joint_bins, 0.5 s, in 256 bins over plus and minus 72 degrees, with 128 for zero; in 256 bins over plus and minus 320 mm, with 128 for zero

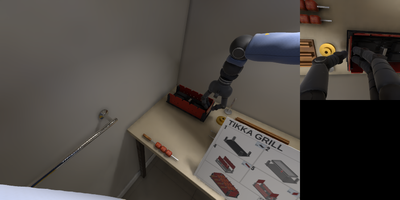R joints 105 20 -112 98 -67 11 89, 776 9 90, 2 7 -100, 19 98 7, 12, tips 0 -18 176, 15 17 178, -15 17 178. Torso joints 701. Base. Camera 129 37 661, 62 36 -69, 50 -87 0

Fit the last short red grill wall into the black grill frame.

134 132 127 132 128 133 116 21 128 128 128 128 128 128 128 128 128 128 128 128 128
